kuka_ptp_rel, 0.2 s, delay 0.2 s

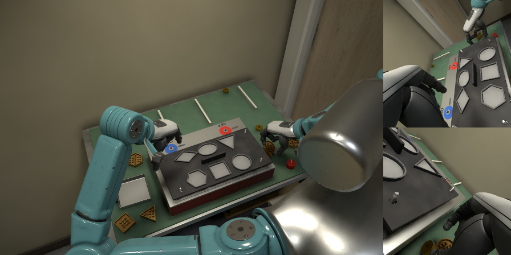R joints 102 37 -91 143 44 -85 91, 427 -58 890, 8 10 -99, 95 31 11, 23, tips 15 21 124, 16 73 125, 6 44 74. L joints 79 73 -26 120 110 -91 -6, 421 290 1046, 0 0 -100, -57 82 0, 62, tips 15 6 124, 15 -99 126, 6 -44 74. Torso joints 186. Base. Camera -77 405 1683, 64 -24 -73, -38 -92 -3

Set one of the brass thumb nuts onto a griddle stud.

R: PTP_REL {A1 -0.03, A2 0.10, A3 -0.04, A4 0.05, A5 -0.07, A6 0.05, A7 -0.02}
R: GRIP(23.5)
L: PTP_REL {A1 0.05, A2 -0.04, A3 -0.01, A4 0.02, A5 -0.02, A6 -0.03, A7 0.06}
L: GRIP(61.9)
